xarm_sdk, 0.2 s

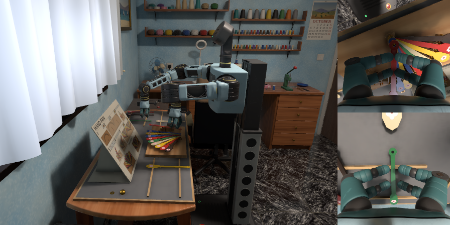R 543 -290 44, -1 1 -100, 0 100 1, 14, tips 19 -15 109, 19 15 109, -19 15 109, -19 -15 109. L 327 18 87, 4 13 -99, 33 93 14, 1, tips 19 9 108, 19 -8 108, -19 -9 108, -19 9 108. Base. Camera 320 1376 662, 3 -95 -32, -100 -3 1
right.set_servo_cartesian([542.5, -290.2, 43.6, 179.6, -0.3, 179.8])
right.set_gripper_position(103)
right.move_thumb(18.6, -14.6, 109.1)
right.move_index(18.6, 15.2, 108.9)
right.move_middle(-18.6, 14.9, 109.3)
right.move_ring(-18.6, -14.5, 109.2)
left.set_servo_cartesian([326.9, 17.8, 86.8, 171.9, -0.3, 160.5])
left.set_gripper_position(8)
left.move_thumb(18.6, 8.9, 107.9)
left.move_index(18.6, -8.4, 108.0)
left.move_middle(-18.6, -9.0, 108.0)
left.move_ring(-18.6, 9.2, 108.2)
base.move(0.0, 0.0, 0.0)

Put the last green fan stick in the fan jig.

right.set_servo_cartesian([542.5, -290.2, 43.7, 179.5, -0.3, 179.8])
right.set_gripper_position(104)
right.move_thumb(18.6, -14.6, 109.2)
right.move_index(18.6, 14.6, 109.3)
right.move_middle(-18.6, 14.8, 109.4)
right.move_ring(-18.6, -14.3, 109.0)
left.set_servo_cartesian([328.3, 17.9, 85.9, 171.9, -0.3, 160.5])
left.set_gripper_position(1)
left.move_thumb(18.6, 7.1, 106.6)
left.move_index(18.6, -5.2, 105.9)
left.move_middle(-18.6, -4.7, 105.1)
left.move_ring(-18.6, 4.7, 105.3)
base.move(0.0, -0.1, 0.0)
